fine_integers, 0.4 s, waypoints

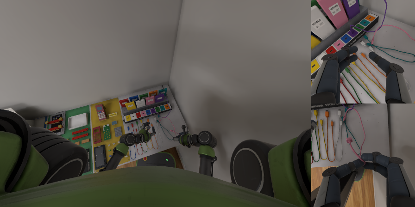R 279 -154 153, 39 15 -91, 36 -93 0, 0, tips 0 -5 129, 12 5 130, -12 7 131. L 346 54 113, 74 -26 -62, -47 -86 -21, 25, tips 0 22 145, 12 -21 146, -12 -20 146. Base. Head 3 62. Camera 94 4 953, 47 2 -88, 5 -100 0
27869,-15416,15331,-29473,-5478,-6434,0,0,-535,12928,1152,455,13026,-1152,660,13097,34554,5436,11272,26742,-8272,13608,2548,0,2196,14520,1152,-2084,14650,-1151,-2040,14647,0,0,0,486,10798

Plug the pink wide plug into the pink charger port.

27648,-15435,15424,-29461,-5441,-6471,0,0,-208,12761,1152,321,12946,-1151,309,12943,34611,5421,11269,26745,-8272,13600,2561,0,2219,14526,1152,-2117,14659,-1151,-2073,14656,54,-10,-6,476,10794
